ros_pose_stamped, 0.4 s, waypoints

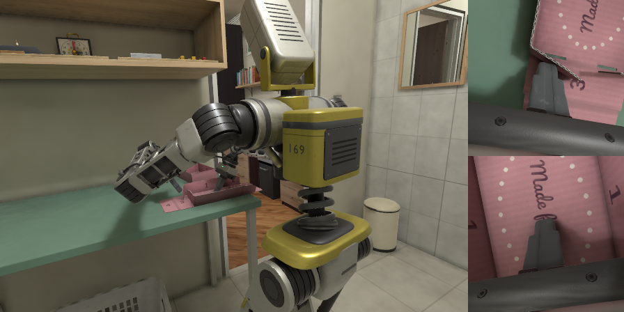R 442 19 17, 7 51 -86, 99 -12 1, 0. L 511 163 42, -6 -50 -87, -99 13 -1, 0. Base. Camera -424 482 372, 82 -53 -20, -55 -83 -5
right_pose: {position: {x: 0.4425, y: 0.0189, z: 0.0169}, orientation: {x: -0.720, y: -0.640, z: -0.204, w: 0.173}}
right_gripper: {position: 0.0000}
left_pose: {position: {x: 0.5105, y: 0.1627, z: 0.0422}, orientation: {x: 0.638, y: -0.725, z: 0.173, w: 0.192}}
left_gripper: {position: 0.0000}
base: {forward: 0.0000, left: 0.0000, turn_left: 0.000}

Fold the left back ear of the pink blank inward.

right_pose: {position: {x: 0.4411, y: 0.0188, z: 0.0022}, orientation: {x: -0.726, y: -0.637, z: -0.195, w: 0.171}}
left_pose: {position: {x: 0.5098, y: 0.1046, z: 0.0330}, orientation: {x: 0.638, y: -0.725, z: 0.172, w: 0.194}}
base: {forward: -0.0001, left: 0.0000, turn_left: -0.001}
